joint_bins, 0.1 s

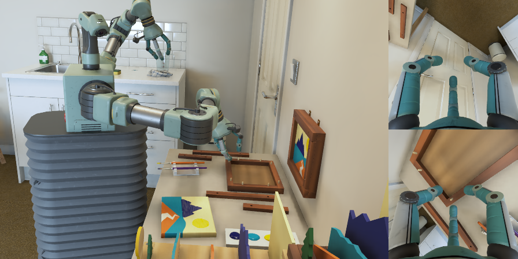R joints 86 44 -84 118 96 -104 -72, 535 -188 79, 44 1 -90, -90 2 -44, 47, tips 0 -32 147, 27 16 147, -27 16 147. L joints 152 56 -95 122 -109 134 156, 333 280 392, 40 8 -91, -70 67 -24, 47, tips 0 32 147, 27 -16 146, -27 -16 146. Torso joints 267. Base. Camera 79 -1412 593, 23 92 -31, 97 -23 4

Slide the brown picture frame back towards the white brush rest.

130 128 125 122 131 125 137 85 128 128 128 128 128 128 128 128 128 128 128 128 128 128 128 128 85 128 128 128 128 128 128 128 128 128 128 128 128 128
